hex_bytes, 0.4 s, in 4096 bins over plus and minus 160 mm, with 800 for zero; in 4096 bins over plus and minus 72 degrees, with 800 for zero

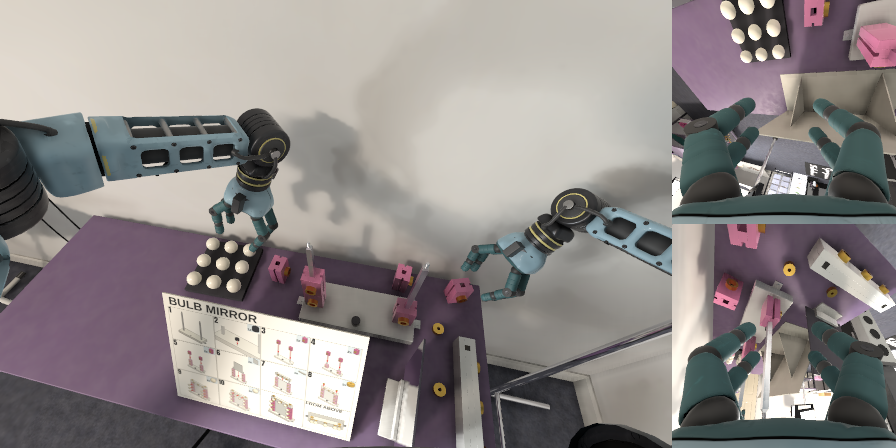R 314 567 286, -48 86 -16, 30 -1 -95, 57, tips 18 -37 131, 19 37 131, -19 36 131, -19 -36 131. L -192 475 350, -35 92 -14, 88 28 -38, 60, tips 18 38 131, 19 -38 131, -19 -38 131, -19 37 131. Base. Head -2 52. Camera 1546, 0 79 61, 100 0 0

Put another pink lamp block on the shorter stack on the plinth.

8008008008008008007CE80080080080080080080080080080080080093C83588A7B588C56F765800800800800800800800800800800800800800800800800800
